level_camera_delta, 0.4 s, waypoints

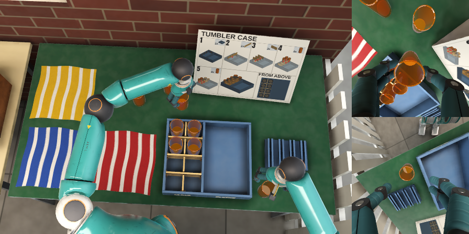R 322 1270 211, 0 100 0, -91 0 42, 79, tips 0 -49 145, 12 47 147, -12 47 147. L 11 1302 548, 0 100 0, 75 0 66, 46, tips 0 31 145, 12 -31 146, -12 -32 146. Base. Camera 1461, -1 94 34, 100 1 0

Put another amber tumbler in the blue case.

R500500500500500500501t500500500i500500500m500500500 L509453444500500500485t500484496i500512498m500514497 B500500500
